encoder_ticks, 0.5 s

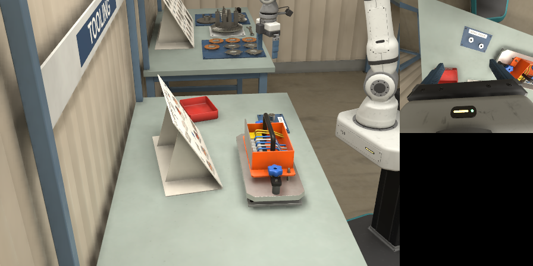R joints 46 6 105 0 70 -46, 368 -313 302, 0 0 -100, 0 100 0, 110. Torso joints 506. Camera 1286 1265 905, -32 -82 -47, -92 38 -3
2566,2116,3237,2048,2839,1530,110,506

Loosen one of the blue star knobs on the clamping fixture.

2522,2111,3259,2048,2822,1634,68,506
